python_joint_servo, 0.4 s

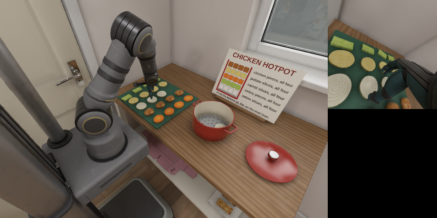R joints 24 33 45 125 41 1 -81, 428 188 60, 0 0 -100, 65 76 0, 62, tips 13 2 105, 18 76 106, 3 77 106. Torso joints 572. Base. Camera -33 -431 625, 49 56 -67, 72 -69 -4
arm.servo_j([0.423, 0.569, 0.784, 2.187, 0.711, 0.010, -1.408])
arm.gripper.move(0.062)
arm.move_thumb(0.013, 0.002, 0.105)
arm.move_index(0.018, 0.076, 0.106)
arm.move_middle(0.003, 0.077, 0.106)
torso.move(0.572)
base.move(0.000, 0.000, 0.000)

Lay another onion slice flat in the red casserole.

arm.servo_j([0.466, 0.730, 0.813, 2.181, 0.639, -0.104, -1.448])
arm.gripper.move(0.066)
arm.move_thumb(0.013, 0.000, 0.105)
arm.move_index(0.018, 0.079, 0.106)
arm.move_middle(0.003, 0.079, 0.106)
